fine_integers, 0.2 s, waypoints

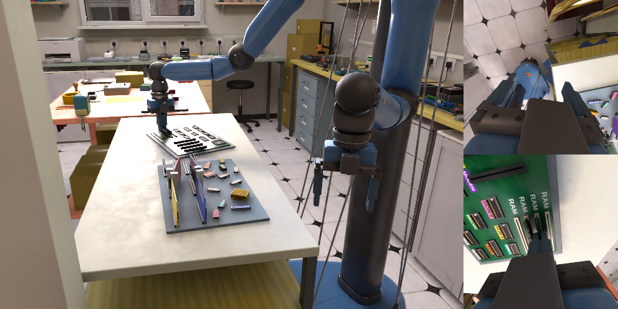R 525 -503 42, 0 0 -100, 99 12 0, 5. L 354 365 115, 1 1 -100, 81 -59 0, 94. Base. Camera 827 879 477, -37 -85 -37, -92 40 0
52539,-50266,4164,20772,23549,-24,471,35436,36457,11468,-27955,-14223,-246,9400,0,0,0

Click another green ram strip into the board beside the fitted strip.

52546,-50273,4428,20876,23461,-26,1971,35356,36514,11430,-27964,-14228,-249,9400,-9,3,-1
